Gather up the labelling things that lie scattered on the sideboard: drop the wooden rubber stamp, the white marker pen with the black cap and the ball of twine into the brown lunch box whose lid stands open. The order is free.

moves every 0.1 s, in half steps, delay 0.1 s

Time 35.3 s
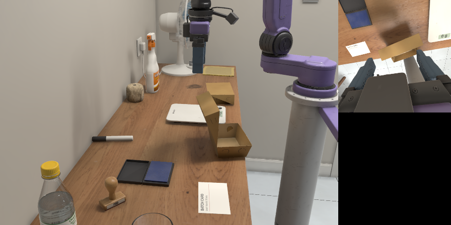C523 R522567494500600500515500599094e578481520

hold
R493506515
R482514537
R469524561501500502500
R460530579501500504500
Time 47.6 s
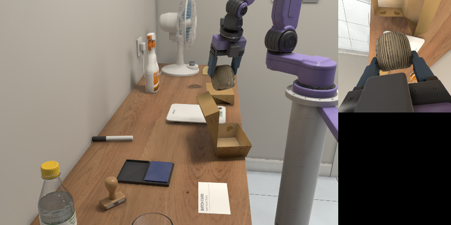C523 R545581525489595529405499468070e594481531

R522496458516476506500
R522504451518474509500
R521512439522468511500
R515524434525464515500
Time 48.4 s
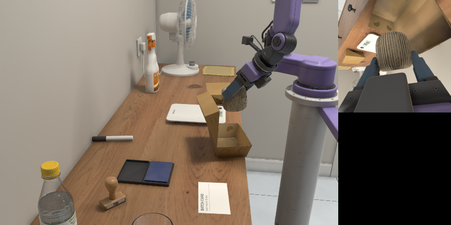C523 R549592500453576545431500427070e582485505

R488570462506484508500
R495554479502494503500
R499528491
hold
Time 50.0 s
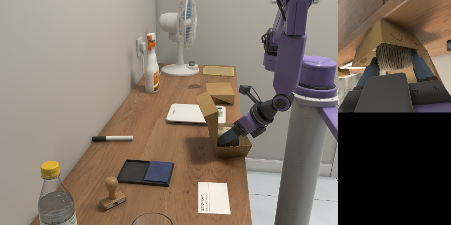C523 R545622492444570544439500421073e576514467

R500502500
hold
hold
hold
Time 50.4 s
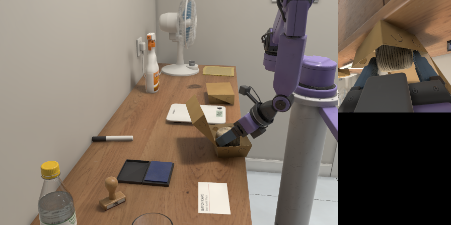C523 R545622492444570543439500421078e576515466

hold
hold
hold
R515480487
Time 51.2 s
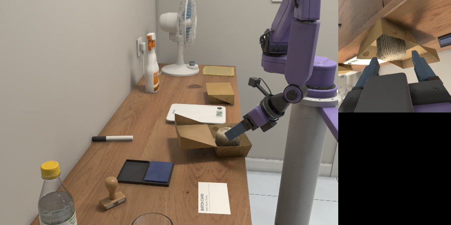C523 R550612485444571543439500421060e582507468

R462454424494502499500
R435472424489504495500
R418488431483508493500
R408498437479510490500
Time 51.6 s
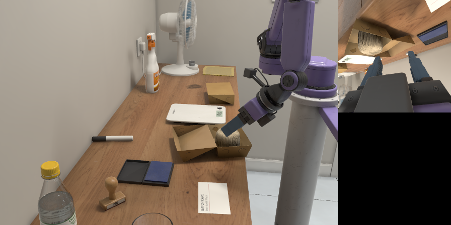C523 R541604469447575540436497423059e577499471

R405502440479510490500
R403504441478508493500
R405506440477508492500
R406506441477510492500
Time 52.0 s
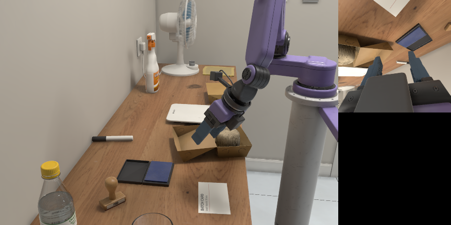C523 R521604455456584531430490429059e563500473

R405504440478508493500
R405504440480508492500
R405504440480508492500
R406504441487506495500
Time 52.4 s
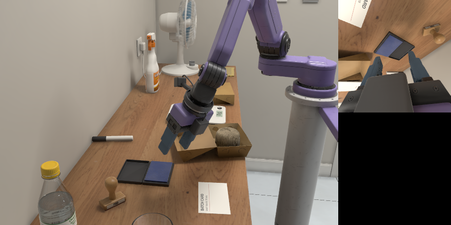C523 R500605442464591520424484436059e551505471

R404504442493502497500
R402504444
R405506447
R422510457
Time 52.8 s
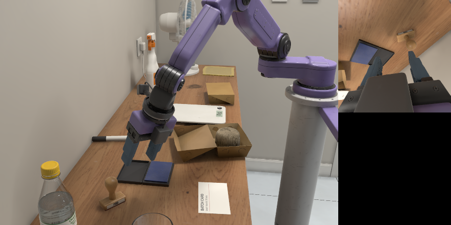C523 R479605430467593516423483438059e538515464

R441512471
R468510486499500503500
R491504497
hold
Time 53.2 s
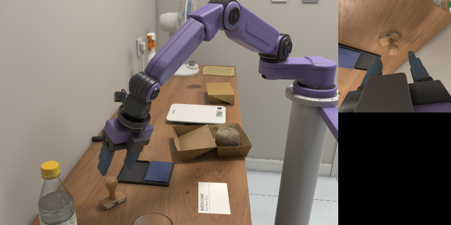C523 R469607424466593516423483438059e531525458

hold
R495518503e495516503
R491536508e490528502
R486548512
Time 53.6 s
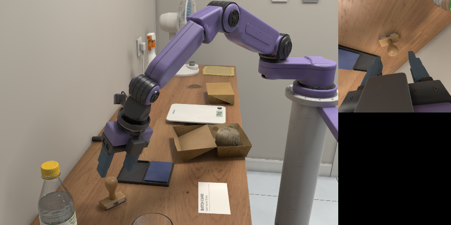C523 R468610425466592516423482438059e531526458

R487552509
R487544509
R489530505
R494514502
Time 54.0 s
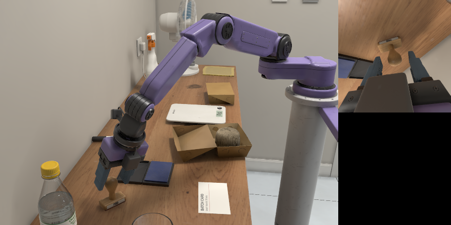C523 R465619427466592516423482439059e528533458

hold
hold
R499502503500500500460
R498502501500500500460
R500502500500500500460
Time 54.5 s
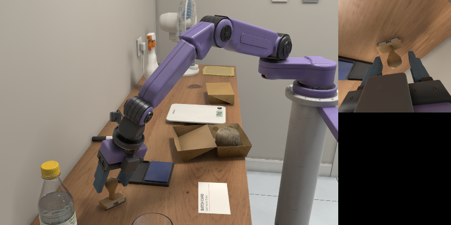C523 R465621427465592516423482438059e527535458

R500500500500500500460
R500500500500500500470
hold
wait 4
R505476504
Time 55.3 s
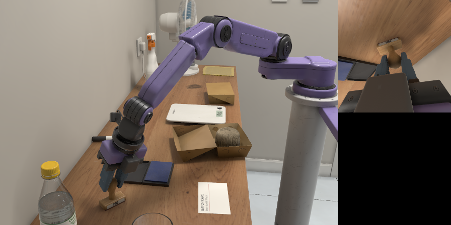C523 R465621427465592516423482438029e527535458

R514450510
R533436523
R555434537
R567438548
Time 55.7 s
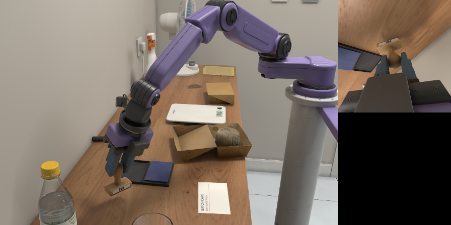C523 R470610431465592516423482438029e531526461

R573446552502504499500
R578452556501508497500
R578454556501512497500
R578454556502518499500
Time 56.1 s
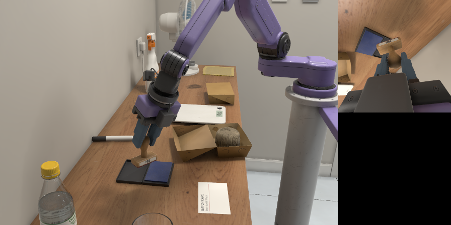C523 R486598442466593517421482441029e541509472

R580454556500520500500
R580456556500520500500
R579456557502522499500
R579456557502522499500
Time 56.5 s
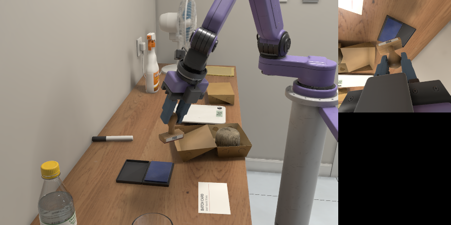C523 R504588455469592522414482453029e553496483

R579456557502522499500
R580456559501522497500
R580458559499520498500
R579464562500520500500
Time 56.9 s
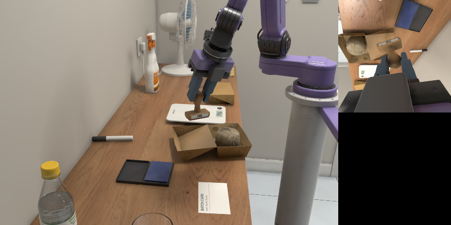C523 R521579467473593526407482467029e566487495

R580470566502522499500
R578482570502522499500
R574496575502522499500
R562518579502520499500
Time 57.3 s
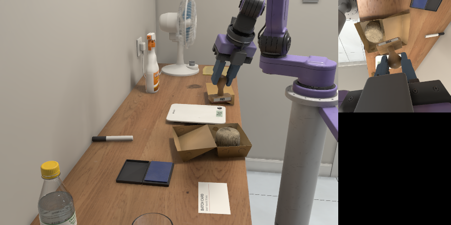C523 R538573482477592530403482482029e577482511

R550540579501516497500
R533562572499510498500
R515576563500506500500e499510488
R503584557e487520468
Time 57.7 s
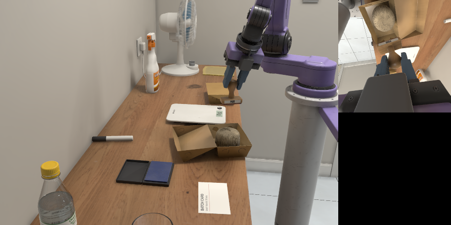C523 R547584498481593532402482491029e582481519

R499594554e476530458
R498580543e469530463
R498554526
R501528512
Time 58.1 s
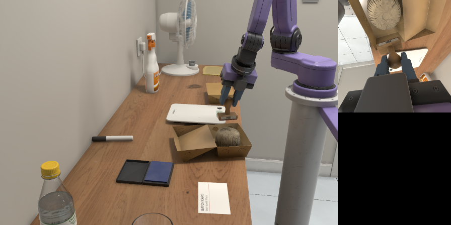C523 R547601508481592533402483492029e577487512

R501508504
hold
R500500500
hold
R499502498
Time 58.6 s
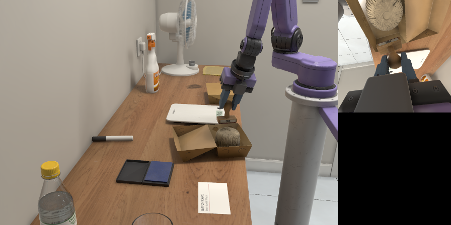C523 R547603509481593533402482492029e575488510

R490520500
R484542499
R487556499
R493560497e455544456
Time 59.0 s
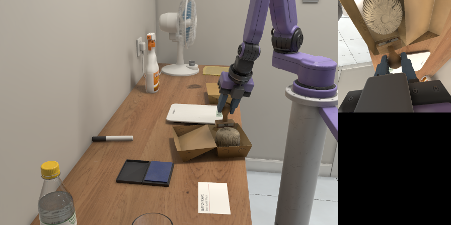C523 R545608509481592533402483492029e571492506

R497552499e461538461
R500538500500500500510e473530472
R500520500500500500509e488516486
R500506500e497506495
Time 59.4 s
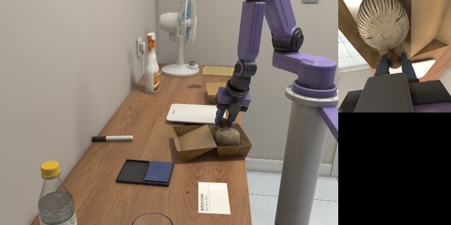C523 R544619509481592533402483492029e563500498

R500500500
hold
hold
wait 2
R503478501
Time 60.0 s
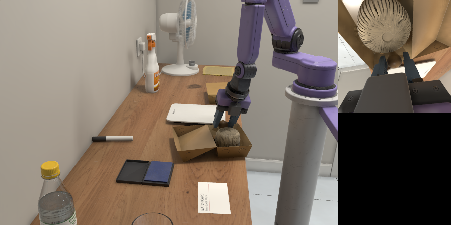C523 R544620509481592533402483492038e562501498

R503456501500500500506
R484452501498506501500e517462535
R456460504497514502500e505476543
R432478504492528503500e479494536
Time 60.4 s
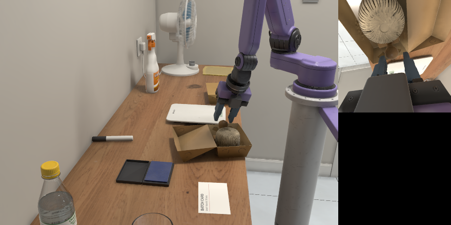C523 R543613509481593533402482494038e565495502

R417494504490540502500
R412504503488548504500
R412510503488550504500
R413512502486550505500
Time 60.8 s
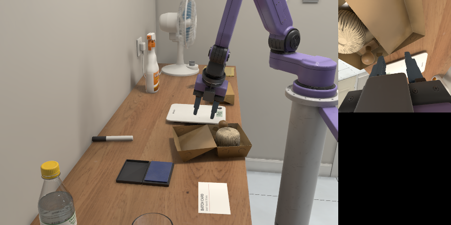C523 R526610510488595530404481523044e557495508

R415514501486548505500
R414514499486548505500
R413514502488550504500
R413514502489550505500
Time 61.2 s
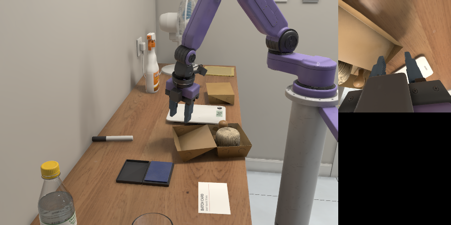C523 R507613510496597523420483558044e544502511

R414514499487550506500
R414514499486548505500
R412514500486548505500e455550516
R412514500486550505500
